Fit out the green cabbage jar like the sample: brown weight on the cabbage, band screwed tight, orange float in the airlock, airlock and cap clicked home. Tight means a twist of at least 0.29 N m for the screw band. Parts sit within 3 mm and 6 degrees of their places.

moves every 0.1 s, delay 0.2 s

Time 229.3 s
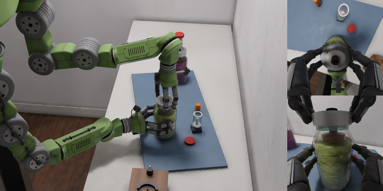C537 R519761555593507536536500407094t518442647i518552647m482552647r482442647e404739483 L519739557498600500529501404068t520542646i518459647m482459646r482543647e445690565

Rt500498500r500498500 L499499499
Rt500501500r500502500
hold
Rr500501500
hold
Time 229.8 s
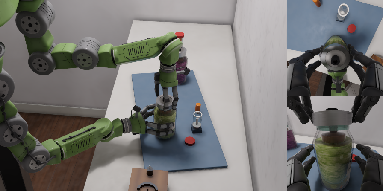C537 R519761555593507536536500407110t518437647i518563647m482563647r482437647e404739483 L520739557498600500529501404078t519547646i518454647m482453646r482548647e445690565

L499497500
L499494499
R498499499 L498490499
R494498498 L498483499e503495500
R488497496 L499479500e504495500
R480495493 L499481499
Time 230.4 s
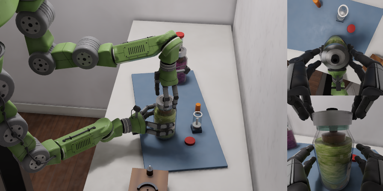C537 R519761555593507536536500407110t518437647i518563647m482563647r482437647e404739483 L519737557498600500529501404078t519547646i518453647m482453646r482548647e445689565

R473494490 L498488499
R470494488 L498493499
R471493489
R478494491
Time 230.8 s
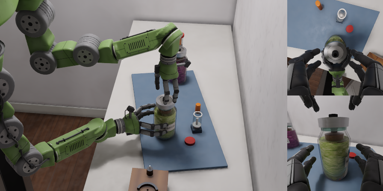C537 R511760552593507536536500407110t518437647i518563647m482563647r482437647e398740478 L519730557498600500529501404078t519547646i518453647m482453646r482548647e446686565

R486496494
R493498497
hold
hold
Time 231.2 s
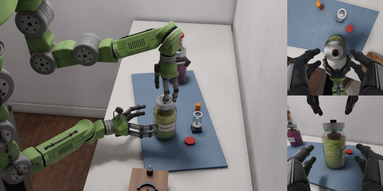C537 R502758548593507536536500407110t518437647i518563647m482563647r482437647e391740471 L519729556498600500529501404078t519547646i518453647m482453646r482548647e446686565

hold
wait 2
R499500501
hold
hold
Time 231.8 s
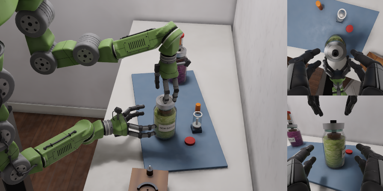C537 R501757548593506536536500407110t518437647i518563647m482563647r482437647e390740471 L519729556498600500529501404078t519547646i518453647m482453646r482548647e446686565

hold
R499494496500500501500t500505500i500495500m500495500r500505500 L505499504501500498500t500493500i500506500m500506500r500494500
R500488491499500503500t500511500i500489500m500490500r500511500 L512498510502500496500t500488500i500511500m500512500r500489500
R502480485498500505500t500511500i500489500m500489500r500512500 L523497517502499493500t500488500i500512500m500512500r500488500
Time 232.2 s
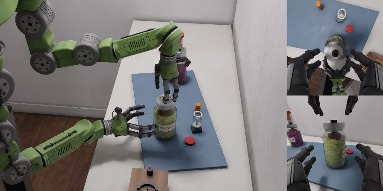C537 R501758549593507536536500407110t518437647i518563647m482563647r482437647e390740471 L520729557498600500529501404077t519547646i518454647m482453646r482547647e446686565

R503473479497499507500t500508500i500489500m500489500r500512500 L532498523503499490500t500488500i500512500m500512500r500488500
R504465474496499509500t500504500i500489500m500489500r500512500 L536504527504498487500t500490500i500512500m500511500r500488500
R504460471496499511500t500504500i500488500m500489500r500512500e493490497 L537511528505498485500t500497499i500505499m500505499r500495499
R503458471496499511500t500506500i500488500m500489500r500512500 L534520528505498485500t500493499i500510498m500511498r500490498
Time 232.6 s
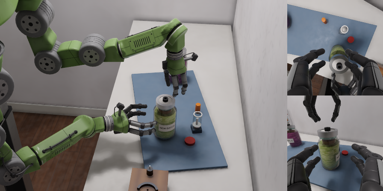C537 R503749541592516536537500407084t518449647i518550647m482550647r482451647e387738468 L531729565509599504530502405048t519531647i518467647m482467647r482534647e451688566

R503458471495499511500t500508500i500488500m500488500r500512500 L532527527505498484500t500498500i500502500m500503500r500497500
R504458470495499511500t500508500i500490500m500489500r500505500 L529533528505498483500t500497500i500504500m500504500r500496500
R505458470495499511500t500508500i500495500m500495500r500505500 L527535527505498483500t500501501i500499501m500498501r500501501
R505458470495499512500t500511500i500496500m500496500r500504500 L525535526505498483500
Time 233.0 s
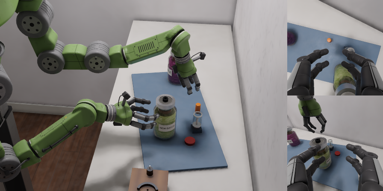C537 R505731528587533536538500407062t518457647i518535647m482536647r482466647e386733468 L547738578529595512533502406035t519525646i518475646m482476646r482526646e454697569

R505459470495499512500t500502499i500495499m500495499r500505499 L523531524505499483500
R505463473496499510500t500505499i500489498m500488498r500511498 L517524518504499487500
R504469477496500509500t500504500i500500499m500499500r500501500 L510515511502499491500i500499500
R502478482497501507500t500506499i500497499m500496499r500504499 L504507505501500495500
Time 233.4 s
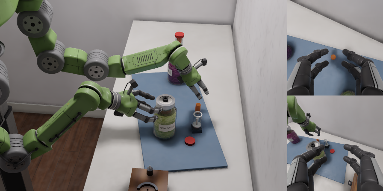C537 R507714516580549535540500409048t518465646i518529646m482529646r482471646e395728473 L558752589548585520536501407036t519526647i518475646m482474646r482526646e452708572

R501485488498501504500t500502500i500505501m500505501r500495501
R500492494499500502500 L499499500
Rr500496501 L499499500500500499500
hold
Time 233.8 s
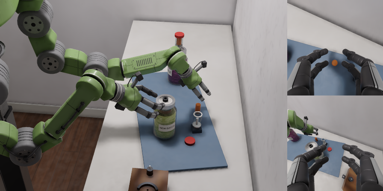C537 R508706509575556534540500408041t518470646i518527646m482527646r482473646e404722475 L561755591553582521536500407036t519526647i518474646m482474646r482526647e451711573

hold
hold
L498510499
L498520500
L498526500
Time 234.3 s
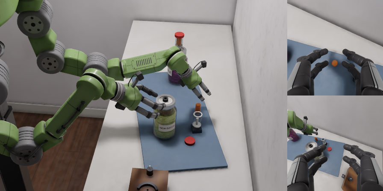C537 R508705509575557534540501409044t518470646i518530646m482529647r482470647e405721475 L561755591553582521536500407036t519526647i518474646m482474646r482526647e450712573

L499524500
L499519500
L499512500
L499506500
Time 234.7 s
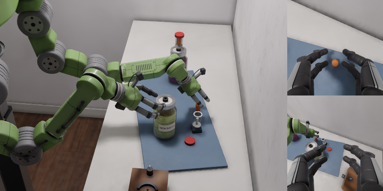C537 R508705509575557533540500409044t518470646i518530646m482529647r482470647e405721475 L560765591553582521536500407036t519526647i518474646m482474646r482526647e450714573

hold
hold
hold
Lt500495500i500505500m500504500r500495500
hold
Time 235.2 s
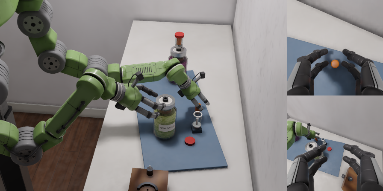C537 R508705509575557533540500409044t518470646i518530646m482529647r482470647e405721475 L560769591553582521536500407036t519526647i518474646m482474646r482526647e450715573

Lt500495500m500504500r500495500
Lt500495500i500505500m500504500r500495500
Lt500495500i500505500m500504500r500495500
Lm500504500
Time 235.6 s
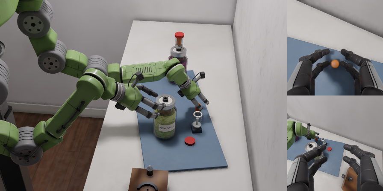C537 R508706509575557533540500409044t518470646i518530646m482529647r482470647e405721475 L561769591553582521536500407026t519521647i518479646m482478646r482521647e450715573

Lt500497499i500504499m500504499r500496499
Lt500492497i500511496m500512496r500488496
L499498499t500501500i500500501m500502500r500499500
L499494499t500503501i500497501m500502501
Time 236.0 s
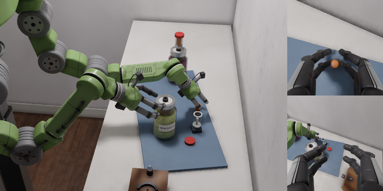C537 R508705509575557533540500409044t518470646i518530646m482529647r482470647e405721475 L560769591553582521536500407016t519515646i518484646m482482646r482517646e450715573

L497488498i500495502
L494481495m500503500
L491474489500502500500
L487468483500503500500m500503499r500498499
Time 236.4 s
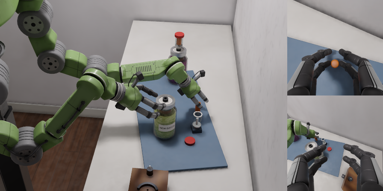C537 R508706509575557533540501409044t518470646i518530646m482529647r482470647e405721475 L560766591553582521536500407017t519517646i518484646m482482647r482518647e449715573

L483465477501504500500m500503499r500497499
L481465473500505500500
L481468468500506500500m500503499
L484473464500506501500r500496499
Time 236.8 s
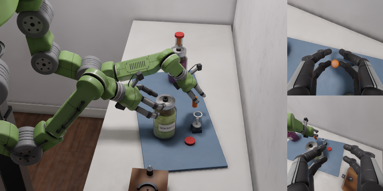C537 R508705509575557533540501409044t518470646i518530646m482529647r482470647e405721475 L554752583555581519532501405017t519517646i518484647m482483647r482518647e445714571

L488481462500506501500
L493488463500505501500m500504498
L497494469500504501500r500496499
L500497478500503500500
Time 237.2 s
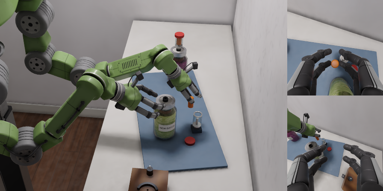C537 R508705509575557533540501409044t518470646i518530646m482529647r482470647e405721475 L549742568556582514523501403017t519517646i518484647m482483647r482518647e440713567

L499499487m500504499r500495499
hold
L499499499
Lr500495499
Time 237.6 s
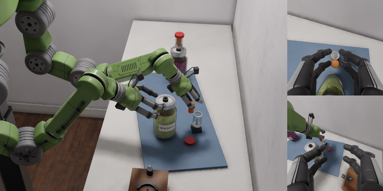C537 R508706509575557533540501408044t518470646i518530646m482529647r482470647e405721475 L549741559556582512520501402017t519517646i518484647m482483647r482518647e440712564

hold
hold
L509501502m500505499r500495498
L518504505499500500500
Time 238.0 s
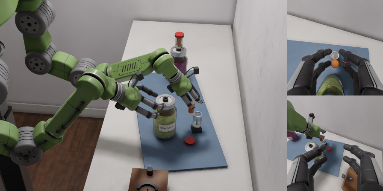C537 R508705509575557533540501409044t518470646i518530646m482529647r482470647e405721475 L549741559556582512520501402017t519517646i518484647m482483647r482517647e441712563

L518506505
L512509504m500506498r500495498
L506511501
L501513500
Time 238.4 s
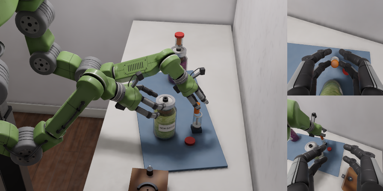C537 R509706509575557533540501408044t518470646i518530646m482529647r482470647e405721475 L555744561556582511520500402017t519517646i518484647m482482647r482517647e446711564

L498514500m500506498r500494498
L498514500
L499512500
L499510500
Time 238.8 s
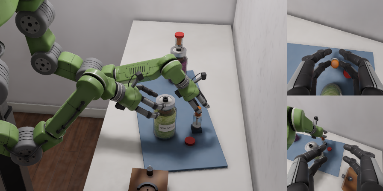C537 R508705509575557533540500409044t518470646i518530646m482529647r482470647e405721475 L556751561556582511520500402017t519517646i518484647m482483647r482517647e446713564

L499505500
Lm500507498
hold
hold
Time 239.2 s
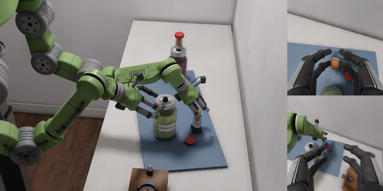C537 R509706509575557533540501409044t518470646i518530646m482529647r482470647e405721475 L557754561556582511520500402017t519517646i518484647m482483647r482517647e446714564

Lt500506500i500494500m500500498r500500498
Lt500508500i500491500m500496498r500504498
Lt500507500m500495498r500505498
Li500496500m500494499r500505499
Lm500495501r500505501
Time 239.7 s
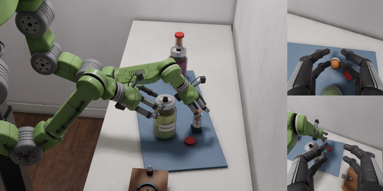C537 R508705509575557533540501409044t518470646i518530646m482529647r482470647e405721475 L556754561556582511520500402030t519523647i518478647m482481645r482519645e445714564

Lm500497502r500503502
hold
hold
L499496500
L499493500
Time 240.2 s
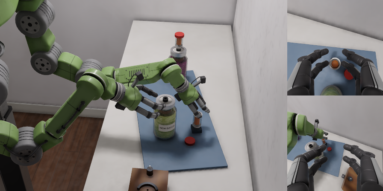C537 R508705509575557533540501409044t518470646i518530646m482529647r482470647e405721475 L556754561556582511520500402034t519525647i518475647m482475647r482525646e445714564

L499489500500500501500
L499485500500500502500
L498484500498499505500
L498487499497498509500
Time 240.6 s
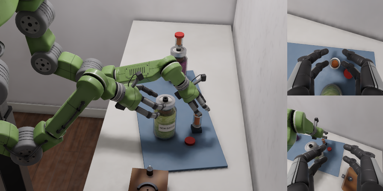C537 R508705509575557533540501409044t518470646i518530646m482529647r482470647e405722475 L556750561555583511520500402034t519525647i518475647m482475647r482525647e446713564

L498491499496497513500
L498497500495495517500
L498501500494494520500
L498502499494494522500
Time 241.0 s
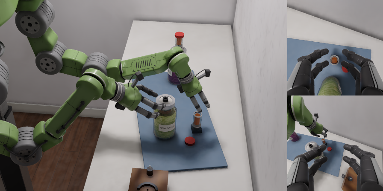C537 R508705509575557533540500408044t518470646i518530646m482529647r482470647e405722475 L555746561542590509524498403034t519525647i518475647m482475647r482525647e452706564

L497502499494495521500
L497501500495495518500
L497501500497496513500
L497500500498498509500
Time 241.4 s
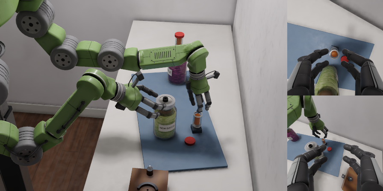C537 R509706509575557533540500408044t518470646i518530646m482529647r482470647e405722475 L554748561512599502532498405034t519525647i518475647m482475647r482525647e468692564

L497500500499499505500
hold
hold
hold
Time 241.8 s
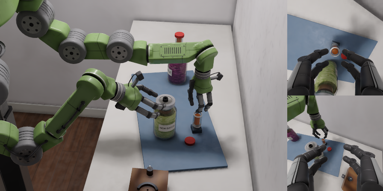C537 R508705509575557533540500408044t518470646i518530646m482529647r482470647e405722475 L553749561500600500536500407034t519525647i518475647m482475647r482525647e476683565

L498499500500500500500
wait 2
L498509499
L498520499
L498525500500499500500
L498524500
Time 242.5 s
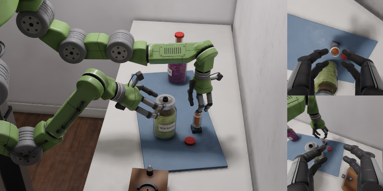C537 R508705509575557533540501409044t518470646i518530646m482529647r482470647e405721475 L553750561500600500536500407034t519525647i518475647m482475647r482525647e476683565

L498519500
L498512500
L499505500
hold
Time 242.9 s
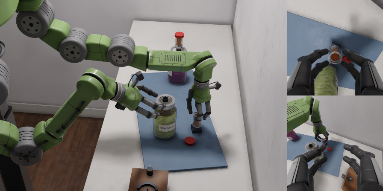C537 R508706509575557533540501408044t518470646i518530646m482529647r482470647e405722475 L553761560499600500536500407034t519525647i518475647m482475647r482525647e477687565

hold
hold
Lt500495500i500505500m500505500r500495500
hold
Lt500495500i500505500m500505500r500495500
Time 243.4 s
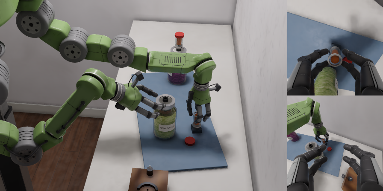C537 R508705509575557533540501409044t518470646i518530646m482529647r482470647e405722475 L553762561500600500536500407034t519525647i518475647m482475647r482525647e477688565

Lt500495500i500505500m500505500r500495500
Lt500495500i500505500m500505500r500495500
Lt500495500i500505500m500505500r500495500
Lt500495500i500505500m500505500r500495500
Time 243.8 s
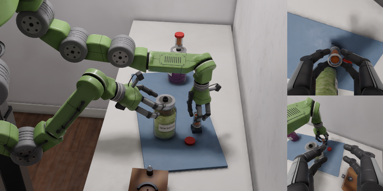C537 R508705509575557533540501409044t518470646i518530646m482529647r482470647e405722475 L553762561500600500536500407022t519519647i518481647m482481647r482519647e477688565

Lt500499499i500502499m500502499r500499499
Lt500495498i500508497m500508497r500493497
Lt500491496i500514494m500514494r500487494
Lt500488495i500517493m500517493r500483493
hold
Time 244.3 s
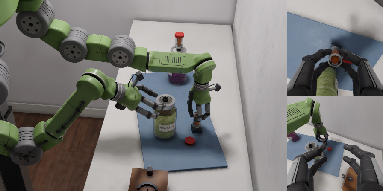C537 R508705509575557533540501409044t518470646i518530646m482529647r482470647e405722475 L553762561500600500536500407016t519516647i518484647m482484647r482516646e477688565

L498497500i500515494r500485494
L498493500
L496485499500496500500
L494476498500489500500
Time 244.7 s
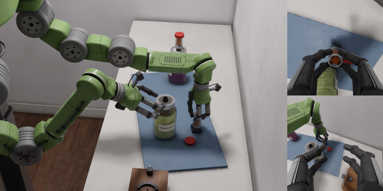C537 R508705509575557533540501409044t518470646i518530646m482529647r482470647e405722475 L553762561500600500536500407012t519514646i518486646m482486646r482514646e477688565

L492466496500480500500
L489457494500469500500
L486451492500461500500
L484449490500455501500
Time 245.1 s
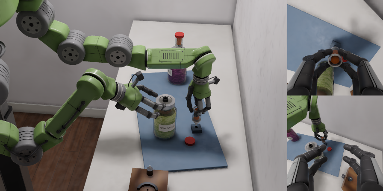C537 R508706509575557534540501409044t518470646i518530646m482529647r482470647e405722475 L552753560500600500551500414012t519514646i518486646m482486646r482514646e474687565

L482449490500451501500
L479450491500450501500
L474455492500450501500
L467462493499450502500
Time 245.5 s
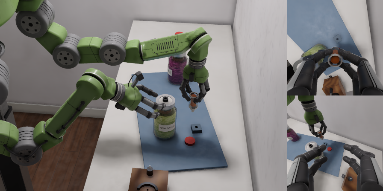C537 R508705509575557534540501409044t518470646i518530646m482529647r482470647e405721475 L546732556501600500592499461012t519514646i518486646m482486646r482514646e469684563

L462471496499452502500
Re501501500 L460480499500457502500e470486501
L465488500500466502500
L475494500500477502500
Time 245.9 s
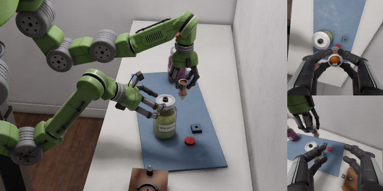C537 R508706509575557534540501409044t518470646i518530646m482529647r482470647e405721475 L533715553502600500595499533012t519514646i518486646m482486646r482514646e460680562

L486499500500486502500
L494500500
hold
hold
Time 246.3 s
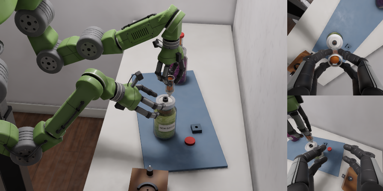C537 R508705509575557534540501409044t518470646i518530646m482529647r482470647e405722475 L522712553501600500576499565012t519514646i518486646m482486646r482514646e451678563

L498499500
hold
hold
hold
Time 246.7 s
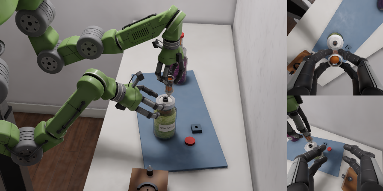C537 R509706509575557533540501408044t518470646i518530646m482529647r482470647e405722475 L522712553500600500575500566012t519514646i518486646m482486646r482514646e451677563

hold
L495503505
L491507509
L490510508
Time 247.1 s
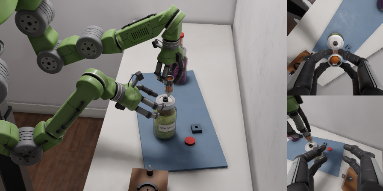C537 R508705509575557533540501409044t518470646i518530646m482529647r482470647e405722475 L522712553500600500575500566012t519514646i518486646m482486646r482514646e451677563

L493510505501499501500
L496510503
L499509501500500500500
L500505500
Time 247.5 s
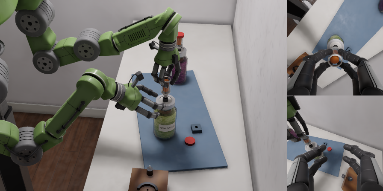C537 R508705509575557534540500409044t518470646i518530646m482529647r482470647e405722475 L519716556500600500575500566012t519514646i518486646m482486646r482514646e447681564

hold
hold
L499504500
hold
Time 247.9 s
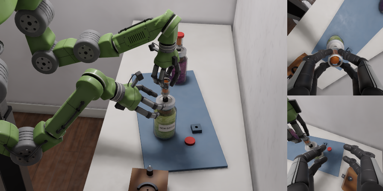C537 R508705509575557534540501409044t518470646i518530646m482529647r482470647e405722475 L519718556500600500575500566012t519514646i518486646m482486646r482514646e448682564

L499502500
L499501500
L499500500t499490496i501514494m501515494r501485494
Li501514494m501515494r501485494
L499501501i501514494m501515494r501485494
